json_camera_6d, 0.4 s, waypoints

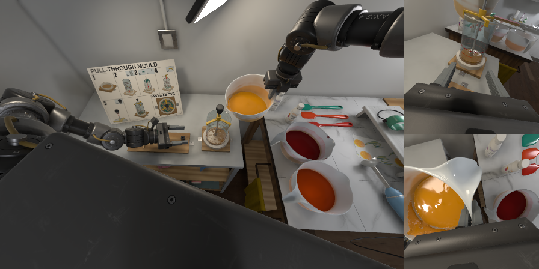R 294 -162 614, 8 37 93, 100 -1 -9, 4. L -86 1 688, 92 -4 39, 25 83 -49, 70. Base. Head 21 59. Camera 705, 0 -51 -86
{"right": {"position": [0.294, -0.162, 0.614], "rotation": [0.023, -0.930, 0.367, 0.996, -0.010, -0.087], "gripper": 0.004}, "left": {"position": [-0.086, 0.001, 0.688], "rotation": [0.301, -0.552, -0.777, 0.250, 0.833, -0.495], "gripper": 0.070}, "base": [0.000, 0.000, 0.000], "head": [0.371, 1.031]}

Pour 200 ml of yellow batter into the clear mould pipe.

{"right": {"position": [0.294, -0.159, 0.618], "rotation": [0.036, -0.921, 0.388, 0.999, 0.027, -0.029], "gripper": 0.000}, "left": {"position": [-0.087, 0.002, 0.687], "rotation": [0.299, -0.551, -0.779, 0.248, 0.833, -0.494], "gripper": 0.070}, "base": [0.000, 0.000, 0.000], "head": [0.372, 1.028]}
